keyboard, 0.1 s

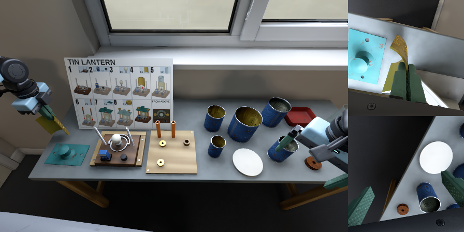R 323 377 160, 0 100 1, -63 -1 78, 110. L -477 464 390, -1 100 0, 2 0 100, 3. Base. Head 6 50. Camera 582, 0 77 64, 100 0 0

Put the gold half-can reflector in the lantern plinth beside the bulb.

L> d4 r4 s1 x2
